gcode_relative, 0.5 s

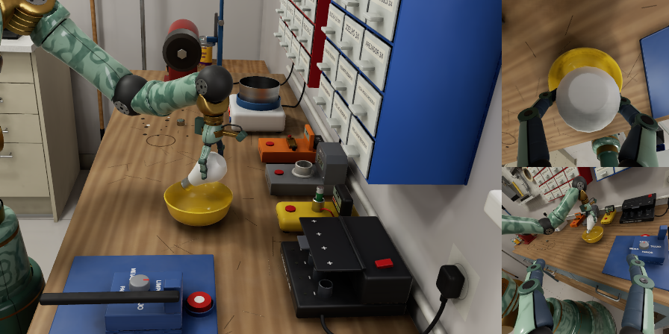R 338 -121 270, 16 95 -28, 91 -25 -32, 83, tips 0 -50 96, 0 49 97. L 439 286 124, 0 0 -100, 28 -96 0, 50, tips 0 32 96, 0 -29 97. Camera 1044 -373 585, -54 71 -45, 77 63 6

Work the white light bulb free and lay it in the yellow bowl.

T1 G91 G1 X-0.2 Y0.2 Z0.1
T2 G91 G1 X-0.6 Y0.5 Z-10.2 A0.0 B0.0 C0.0 S36.0
